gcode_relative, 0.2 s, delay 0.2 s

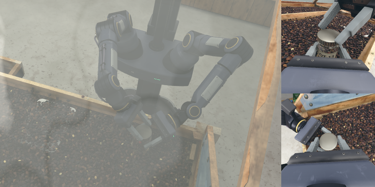R 678 83 119, 14 71 -69, 98 -19 0, 63. L 677 85 62, 67 -69 -28, -72 -70 1, 68. Camera 1331 124 1113, -63 -8 -77, -26 96 12

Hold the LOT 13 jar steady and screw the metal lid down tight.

T1 G91 G1 X-0.3 Y0.1 Z0.0 A-0.2 B0.0 C-2.2 S51.0
T2 G91 G1 X0.0 Y0.0 Z0.0 A0.0 B0.0 C0.0 S57.0
